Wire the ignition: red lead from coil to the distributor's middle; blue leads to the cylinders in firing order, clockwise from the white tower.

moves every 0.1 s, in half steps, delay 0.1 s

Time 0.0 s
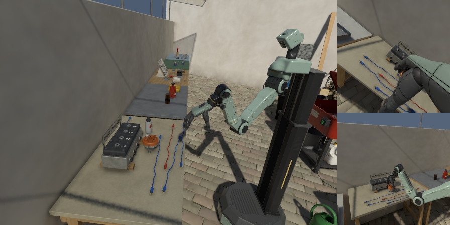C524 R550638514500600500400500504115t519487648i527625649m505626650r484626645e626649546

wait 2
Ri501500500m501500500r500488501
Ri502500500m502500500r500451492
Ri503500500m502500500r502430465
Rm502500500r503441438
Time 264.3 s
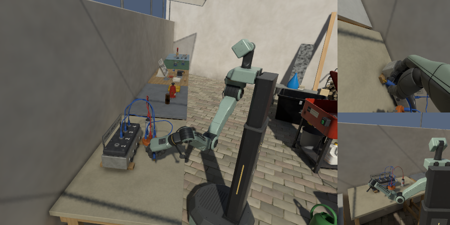C524 R484671492475582552403482482010t519540649i530569650m508569650r486551567e574669530

R453466522531484510500
R451470523532486512500
R450474521532486512500
R447478523532484512500
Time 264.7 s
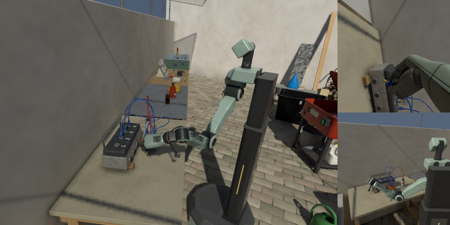C524 R473663497463565567407481467010t519540649i530569650m508569650r486551567e571668530

R445482524532484512500
R443484525531486510500
R442488527531486510500
R439490526532484512500t501520493
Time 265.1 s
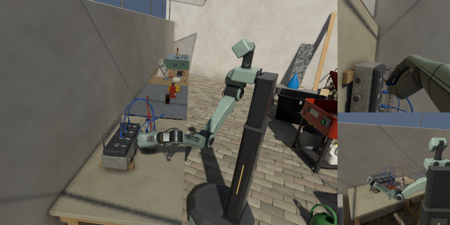C524 R461659502453547575412484455010t519540649i530569650m508569650r486551567e569667532

R438494527532484512500
R432498530531484510500
R427504532531484510500
R425508533529484511500
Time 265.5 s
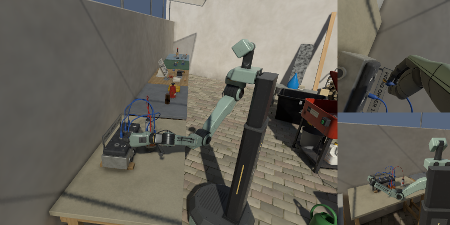C524 R446657508442524577419490442010t518540649i530569650m508569650r486551567e565668537

R425510533527486511500
R432516530524488509500
R447524523519490507500
R468528513511492504500
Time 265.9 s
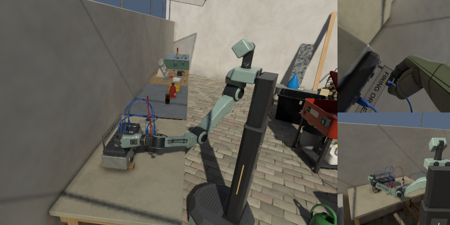C524 R430659515434505575425497434010t518540649i530569650m508569650r486551567e559667542

R489528505505496502500
R498518501
hold
hold
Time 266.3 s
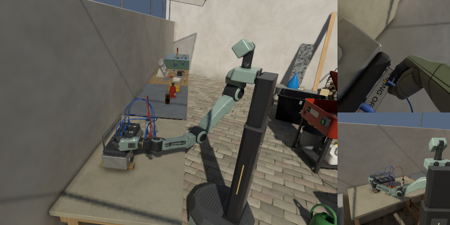C524 R427664516432500573427499432010t518540649i530569650m508569650r486551567e558667544

hold
hold
R502506499496498497500
R502514499
R502516499
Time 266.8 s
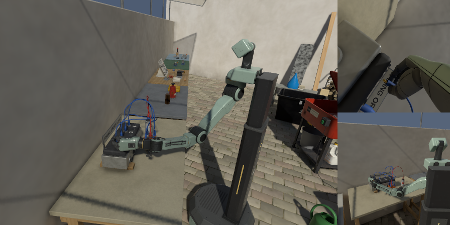C524 R427665516432502573427498432010t518540649i530569650m508569650r486551567e558668545

R500514500499500498500
R500510500
R500506500
R500504500
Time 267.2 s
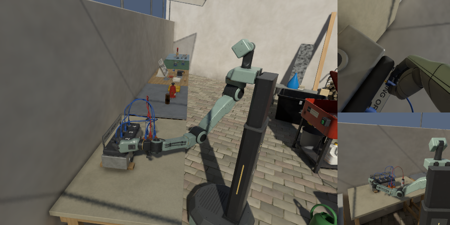C524 R427667515432503573427499432010t518540649i530569650m508569650r486551567e558668545

hold
hold
R503508501t503530489i498485494m499486493r500500501
R505516502t505538484i497481492m499482491
R504524503t505538483m499482490
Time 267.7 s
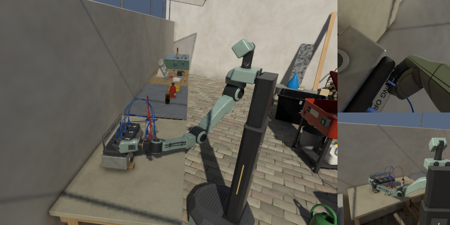C524 R428668516431503573427498431009t518540649i531569650m508569650r486551568e559668545

R504528503t505538483i496480491m498481490r500501500
hold
R501514502r500500499
hold
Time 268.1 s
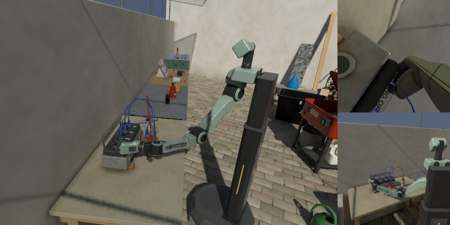C524 R428670515431502573427498431008t519541649i532568650m509569649r486552568e559669545

hold
hold
R502508504
R502504504t505535485i495482492m498483491
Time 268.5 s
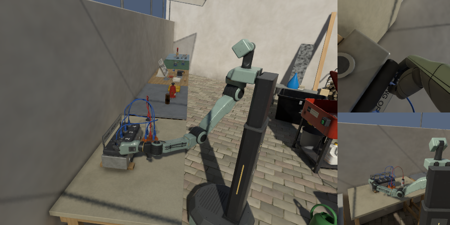C524 R428670515431503573427498431008t518541649i532568650m509569649r486552567e559668545

R502498504t505533486i495483493m498484492
R502494504t505532487i496483493
Rt504531488m497485493
R501494502t504530488i498483493
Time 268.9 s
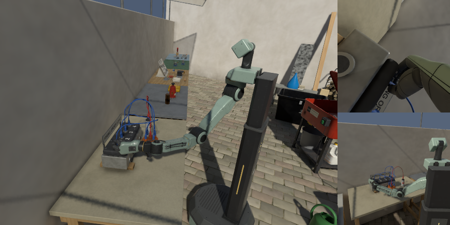C524 R428670516431503573427499431009t519541649i530569650m510569649r486552567e559669545

Rt504529489i497484494
Rm498486493
Rt502522492i497488495m499490495
R503498501t501508498i500496499m500496499
R501500502t500499500i501500500m501500500
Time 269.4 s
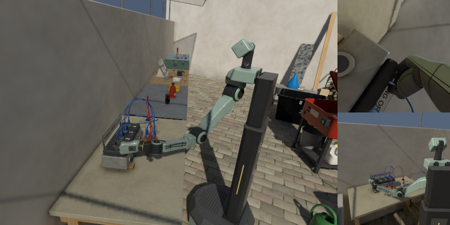C524 R428670516431503573427499431009t520541649i531569650m508568649r486552567e559669545

Rm500501500
R504500500i500500499
R517496485t500499500i499501500m500501500
R533486467t500497499i499502499m500503499
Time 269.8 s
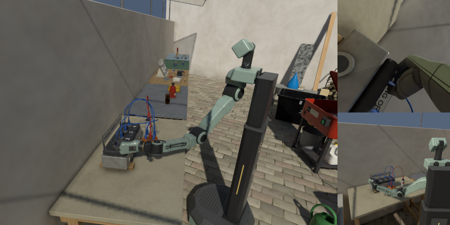C524 R429670515432503573427499432013t520539649i532571650m508571650r486552567e559669545

R544462453t500495500i499507500m500507500r500499504
R550440450t500494500i500508500m500508500r500499506
R558436449t500497500i500506500r500499506
R567442449t499500500i500501500m500501500r500499507
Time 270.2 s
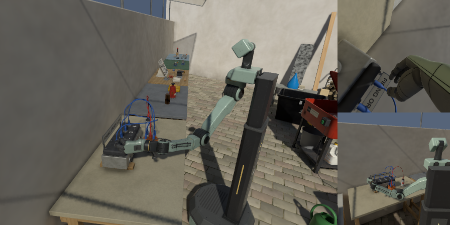C524 R439661505431503573427499431025t520534649i531578650m508578650r486550572e563670541

R574448450t500498500i499502500m500502500r500499506
R575456452t500494500i499506500m500506500r500499505
R566466458t500491500i500509500m500509500
R553472466t500491500i500509500m500509500r500499501
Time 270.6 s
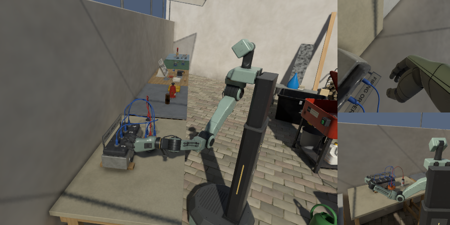C524 R456649493431503572428499431037t519528649i531584650m508584650r487549579e572671534

R537480476t500495500i500505500
R527486483
R514492493
hold
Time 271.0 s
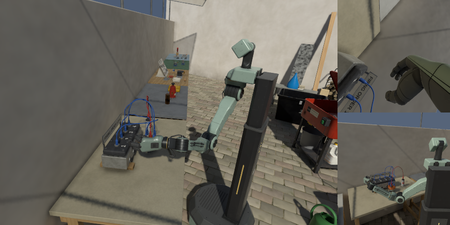C524 R462646490431503573427499431047t519524649i531589650m508590650r487548579e574671531

hold
hold
hold
hold
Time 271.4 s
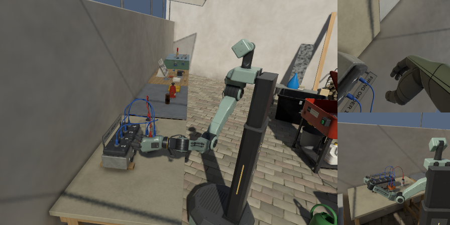C524 R462646490432503573427499432047t519524649i531589650m508590650r487548579e574671531

hold
hold
hold
hold
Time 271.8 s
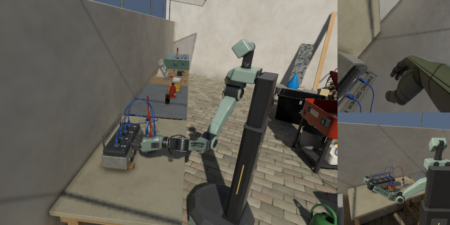C524 R462646490432503573427499432047t519524649i531589650m508590650r487548579e574671531

done
